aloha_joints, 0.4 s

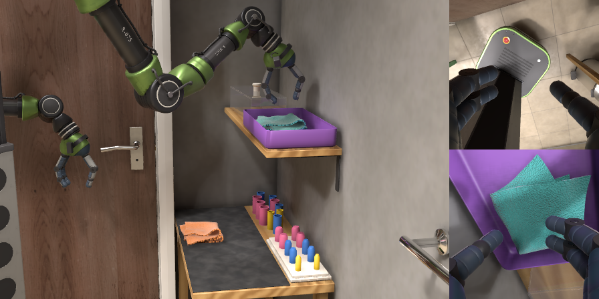R joints 16 26 100 -29 -85 -146, 625 -440 1221, 12 -11 -99, -53 83 -16, 46, tips 0 -32 145, 12 31 146, -12 31 146. L joints -34 -32 117 23 -52 142, 258 60 955, 0 0 -100, 45 -89 0, 56, tips 0 37 145, 12 -36 147, -12 -36 146. Torso joints 838. Base. Camera -812 -1319 1480, 77 59 -24, 61 -79 0
[-0.595, -0.553, 2.049, 0.406, -0.903, 2.477, 0.44, 0.000, 0.037, 0.145, 0.012, -0.036, 0.147, -0.012, -0.036, 0.146, 0.275, 0.456, 1.746, -0.504, -1.484, -2.545, 0.36, 0.000, -0.032, 0.145, 0.012, 0.031, 0.146, -0.012, 0.031, 0.146, 0.838, 0.000, 0.000, 0.000]

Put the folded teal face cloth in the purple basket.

[-0.595, -0.552, 2.049, 0.406, -0.903, 2.477, 0.44, 0.000, 0.037, 0.145, 0.012, -0.036, 0.147, -0.012, -0.036, 0.146, 0.271, 0.464, 1.771, -0.652, -1.658, -2.331, 0.40, 0.000, -0.035, 0.145, 0.012, 0.033, 0.146, -0.012, 0.032, 0.146, 0.838, 0.000, 0.000, 0.000]
